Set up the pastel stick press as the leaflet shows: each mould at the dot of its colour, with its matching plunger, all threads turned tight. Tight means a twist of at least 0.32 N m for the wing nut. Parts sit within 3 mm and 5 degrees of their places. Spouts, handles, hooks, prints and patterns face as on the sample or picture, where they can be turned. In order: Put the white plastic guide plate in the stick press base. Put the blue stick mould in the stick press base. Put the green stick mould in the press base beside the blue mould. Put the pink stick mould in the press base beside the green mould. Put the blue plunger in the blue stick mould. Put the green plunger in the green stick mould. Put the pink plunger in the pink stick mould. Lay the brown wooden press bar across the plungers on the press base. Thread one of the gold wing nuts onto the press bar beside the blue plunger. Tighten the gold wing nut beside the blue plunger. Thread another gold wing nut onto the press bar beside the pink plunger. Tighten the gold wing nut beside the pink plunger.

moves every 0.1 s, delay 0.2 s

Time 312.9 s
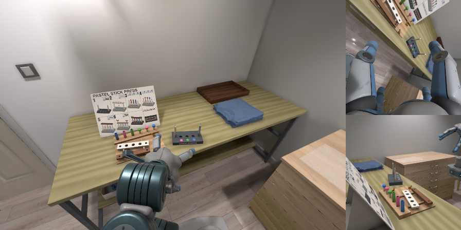C538 R493604322511573567592467520160t500407658i593500658m500593658r407500658e472583213

hold
B505500500
B517500500
B532500500
B545500500
B553500500
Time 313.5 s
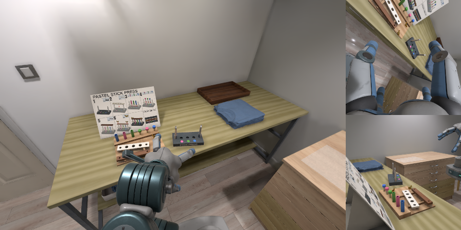C538 R493604322511573568592467520160t500407658i593500658m500593658r407500658e472583213

B555500500
B551500500
B542500500
B529500500
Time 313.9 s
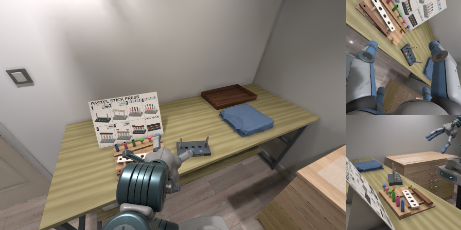C538 R493604322511573567592467520160t500407658i593500658m500593658r407500658e472583213

B513500500
hold
hold
R500500501 B501500500
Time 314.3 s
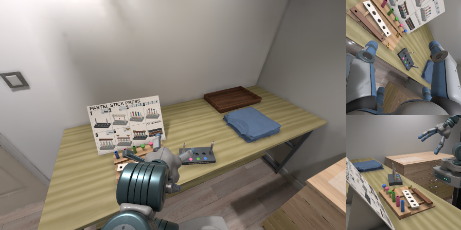C538 R493604322512573567592467520160t500407658i593500658m500593658r407500658e471583213

R500500504
R501498507500498499500
R502495511500496497500
R502493516500495496500
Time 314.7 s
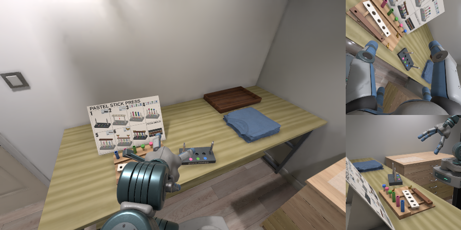C538 R493604323511573567592467520160t500407658i593500658m500593658r407500658e472583213

R502492524500494495500e502488518
R503491529500493494500e506486523
R505490534501491493500e510481527
R506489540501490491500e510476530
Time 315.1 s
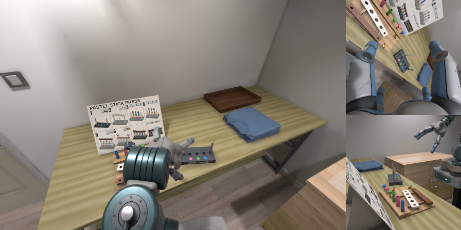C538 R494600333510573568587460529160t500407658i593500658m500593658r407500658e474575222

R507490544501489490500
R508488551501488489500e515474541
R508492556501487489500e519476546
R501495552501488492500e521479543
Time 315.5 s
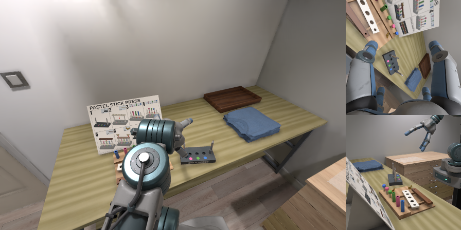C538 R497595351510571570575449542160t500407658i593500658m500593658r407500658e478565237

R489500539500491499500e521488533
R479504526500494505500e522495523
R475505520499495507500e524497519
R473506518498495508500e525496521
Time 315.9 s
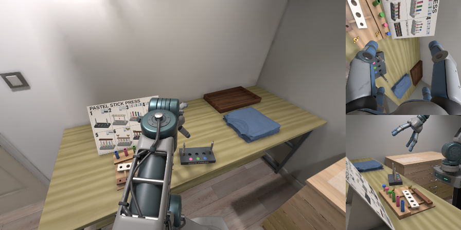C538 R494595368503571570567446551160t500407658i593500658m500593658r407500658e487559251

R473506517497495508500e526496522
R473506515497495508500e526497523
R473506513497495508500e527497524
R473506510496495508500e527497524
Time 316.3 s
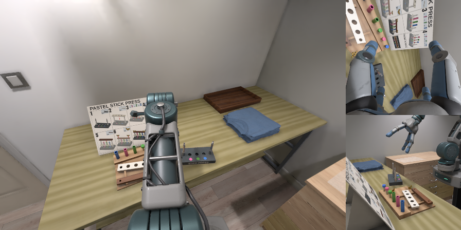C538 R482598376490574567569456558160t500407658i593500658m500593658r407500658e498557261

R475507508496495507500e527496525
R475507505496495507500e526497525
R476507502495495507500e526497525
R477506500495495506500e525497525
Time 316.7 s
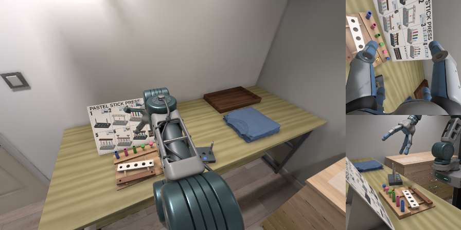C538 R471601379479576562569467565160t500407658i593500658m500593658r407500658e509556271

R478506498495496505500e524496524
R479507495495496505500e523496523
R481506493495496505500e522497521
R484506491494496505500e520497520
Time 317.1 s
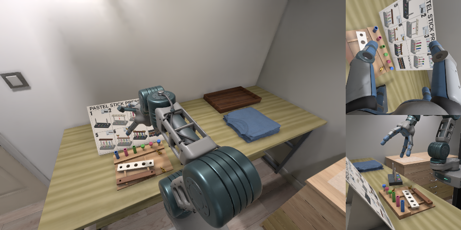C538 R462603378470578555567476570160t500407658i593500658m500593658r407500658e517555279

R485506489494496504500e519497519
R486506488495496503500e518498518
R488505488496497503500e516498516
R489504488496497503500e514498514
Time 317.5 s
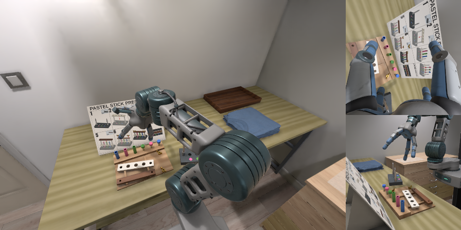C538 R455606374462580546564486575160t500407658i593500658m500593658r407500658e527553289

R491504487496497502500e512498513
R493504487496497501500e511498511
R494504488496498501500e509498510
R495504490497498501500e508498508
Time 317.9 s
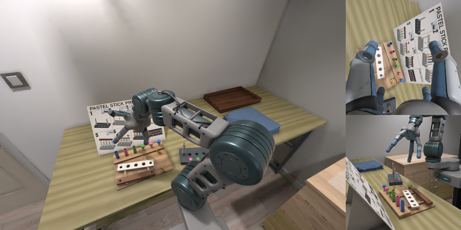C538 R451608368459582540562492578160t500407658i593500658m500593658r407500658e532552294

R496503492498498501500e507499506
R497502492498499501500e505499505
R498501494e504500504
R499501496499499500500
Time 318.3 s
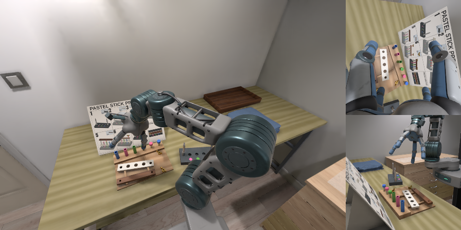C538 R449609365457582537560496580160t500407658i593500658m500593658r407500658e534552297

hold
R500500500
hold
hold
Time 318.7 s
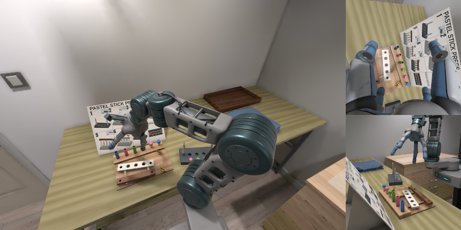C538 R449610363456583536559497580160t500407658i593500658m500593658r407500658e535552298

R500505500498500499500t500512500i488500500m500488500r512500500
R499510500497500497500
R499515500496500495500t500511500i489500500m500489500r511500500
R498518499496500494500t500510499i490500499m500490499r510500499
R499520500495500494500t500511500i489500500m500490500r510500500
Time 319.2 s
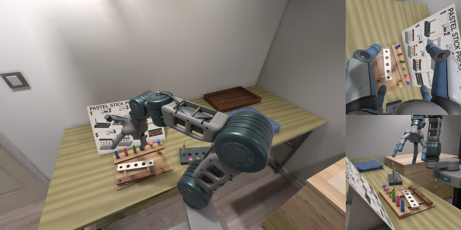C538 R448613363460586533559497580144t500418658i582500658m500582658r418500658e532551299

R499520500495500494500t500511500i489500500m500489500r511500500
R499520500495500494500t500512500i489500500m500489500r511500500
R499520500495500494500t500511500i489500500m500489500r511500500
R499520500495499494500t500511500i489500500m500489500r511500500
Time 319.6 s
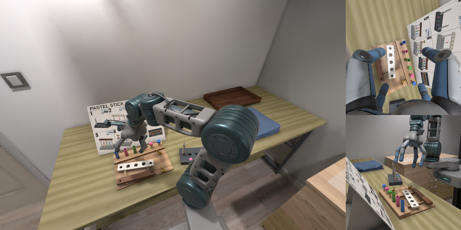C538 R448622363467591526559498581120t500432658i570500658m500570658r430500658e526549303

R499519500495499493500t500512500i489500500m500489500r511500500
R499519499495500493500t500512500i489500500m500489500r511500500
R498519499495500494500t500512500i488500500m500489500r511500500
R499519500495500494500t500505500i488500500m500488500r512500500
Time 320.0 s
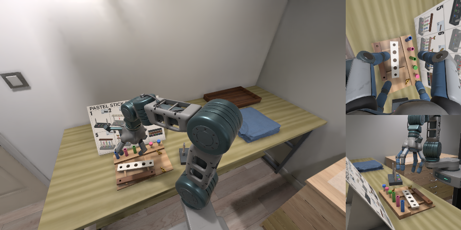C538 R448630363476595519558498581092t500446658i558500658m500558658r442500658e518549308

R499519500495500494500t500504500i495500500m500495500r505500500
R499519500496500494500i495500500m500495500r505500500
R499518500496500494500t500508498i491500498m500491498r509500498
R499518500495500494500t500501499i498500499m500498499r502500499
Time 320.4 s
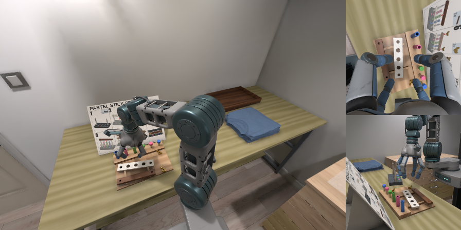C538 R448639362485598512558499581077t500453658i548500658m500549658r451500658e511549313

R499519500495500494500t500499500m500499500r501500500
R499519500495500494500
R499519500495499494500
R499516501496499494500
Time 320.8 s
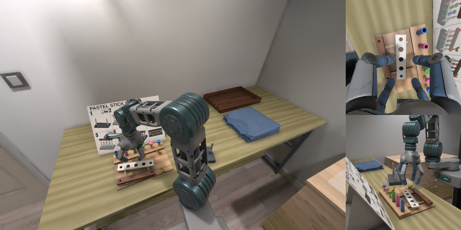C538 R447647362494600505558500581072t500454657i545500657m500546657r454500657e503551319

R500513500497500495500
R500507500
hold
hold
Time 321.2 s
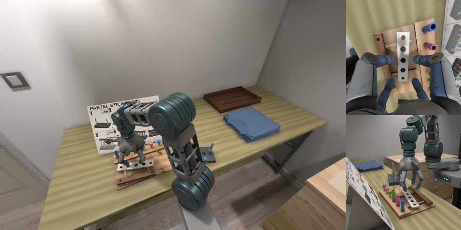C538 R447652362501600500558500582073t500454657i546500657m500546658r454500658e497553322

hold
R500505500
R500511500
R500517499
R500522499
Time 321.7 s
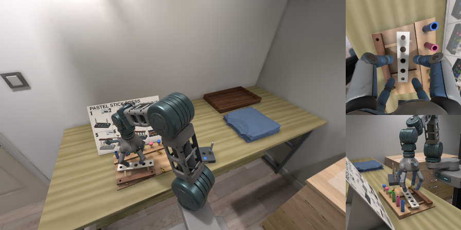C538 R447654362500600500558500582073t500454657i546500657m500546658r454500658e496553323

R499523499500501500500
R499521500
R500518500
R501515500
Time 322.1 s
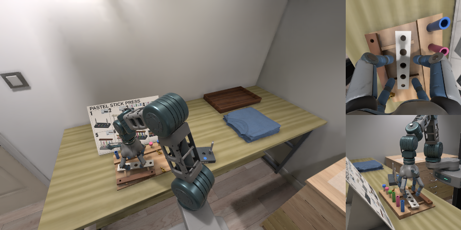C538 R447662362501600500558500581073t500454657i546500657m500546658r454500658e493555325

R501512500
R500510500
R500506500
hold
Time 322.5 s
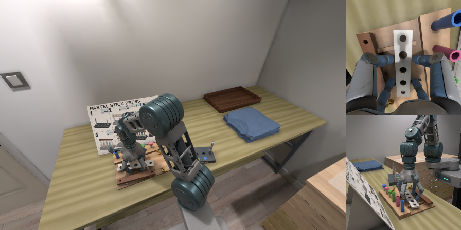C538 R447669362500600500559500581073t500454657i546500657m500546658r454500658e489557328

hold
Rt500506500i495500501m500494500r506500500
Rt500512500i489500501m500488500r512500500
Rt500512500i489500500m500488500r512500500
Rt500511500i488500500m500489500r511500500
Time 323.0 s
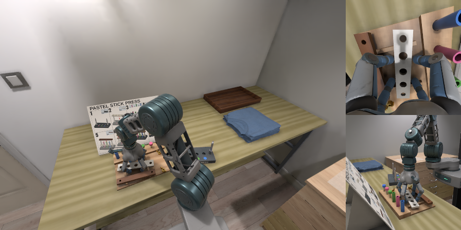C538 R447669362500600500559500581064t500459658i542500658m500542658r458500658e489557328

Rt500504498i492500497m500492497r508500497
Rt500509496i483500494m500483493r516500493
R500500500t500514493i476500489m500475489r524500489
R500494500i477500491r523500491
R502487500500500501500m500477491
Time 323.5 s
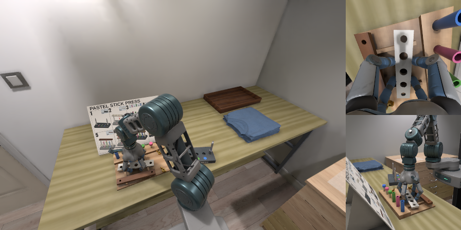C538 R447669362500600500559500581057t500462657i539500658m500538658r462500657e489557328

R509481500503500504500
R518478500506501507500t500513496
R528480500509501510500
R536486500511501512500
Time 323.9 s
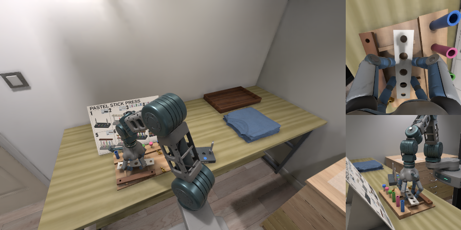C538 R449664362497600503559500581056t500463656i538500657m500538657r463500657e498553323

R541489500513501513500e561490473
R542488500514501512500e563495474
R539489500513501509500e559498479
R536490501511502506500e555500486
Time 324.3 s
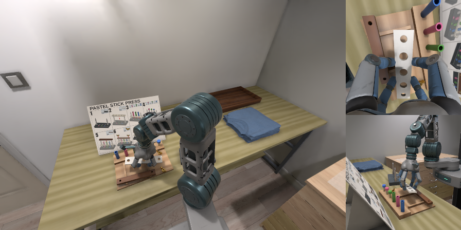C538 R462658363482597518560497580056t500463656i538500657m500538657r463500657e515549315

R535490501510502505500e552500489
R542488500511502504500
R548486500511502502500
R552485500509503499500
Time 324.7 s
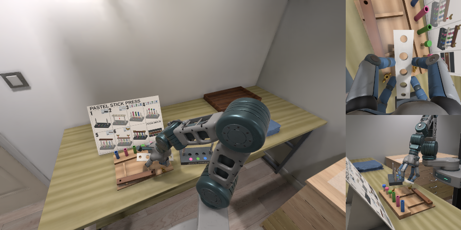C538 R479653363472589537563488577056t500463656i538500657m500538657r463500657e544549305

R553485501505503496500
R552484502501503493500e529500469
R551484502497503490500e519499471
R551484502492503489500e511499477
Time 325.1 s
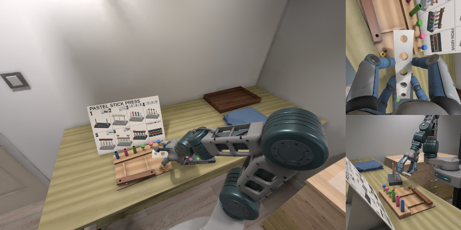C538 R498647364474584547565479573056t500463656i538500657m500538657r463500657e559549297

R550484504488503489500
R548485507485503490500
R543486510483502492500
R530490520481502494500
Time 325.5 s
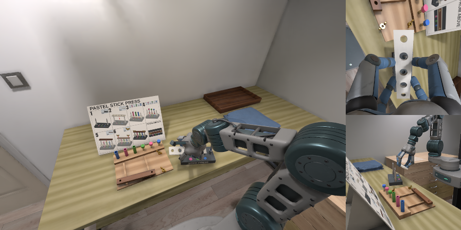C538 R522640365490592537565477573056t500463656i538500657m500538657r463500657e564549287

R517495530481502496500
R506500535482501497500
R501503532485501497500
R499508521491501498500
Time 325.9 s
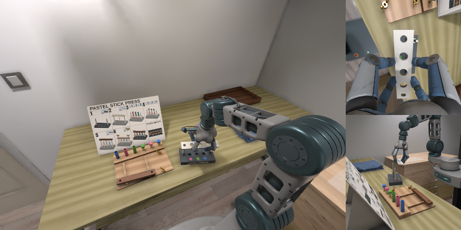C538 R533637371497599515565490575056t500463656i538500657m500538657r463500657e559549298

R499511510496501499500
R500507502
R500503500
hold
